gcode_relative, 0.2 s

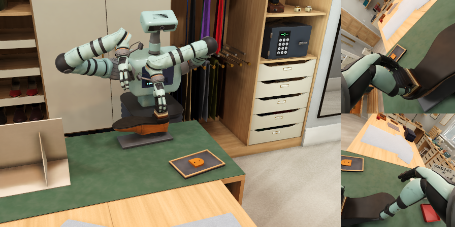R 420 -251 292, 9 26 -96, 83 -55 -7, 81, tips 13 -10 103, 18 89 104, 3 90 105. L 429 -118 157, 0 0 -100, -100 -1 0, 45, tips 13 -12 105, 18 -69 105, 3 -69 105. Base. Camera 1745 -621 785, -83 36 -42, 39 92 2

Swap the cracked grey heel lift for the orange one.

T2 G91 G1 X-0.4 Y-0.5 Z1.9 A0.0 B0.0 C0.0 S29.7
